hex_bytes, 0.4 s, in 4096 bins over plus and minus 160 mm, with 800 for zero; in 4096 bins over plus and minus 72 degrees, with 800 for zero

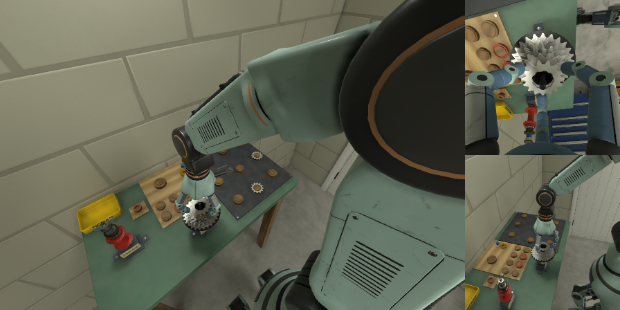R -99 494 275, -8 100 -4, -4 -5 -100, 61, tips 0 -37 147, 34 19 147, -35 19 147. Base. Camera 645, 0 71 70, 100 0 0

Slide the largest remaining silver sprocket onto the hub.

8027F681B7E17F47F4AC5800800800800800800800800800800800800
